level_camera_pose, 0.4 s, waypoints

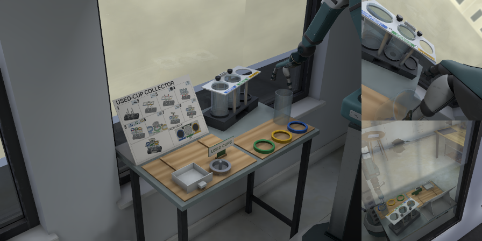R 459 860 1836, -1 100 1, -50 -1 86, 96, tips 15 -12 123, 21 105 124, 4 106 125. Base. Camera 1077, -1 50 87, 100 3 0
R615715709499600501450499586096t500500500i500500500m500500500 B500500500

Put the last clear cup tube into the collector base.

R619719708500600501451500587096t500500501i500499501
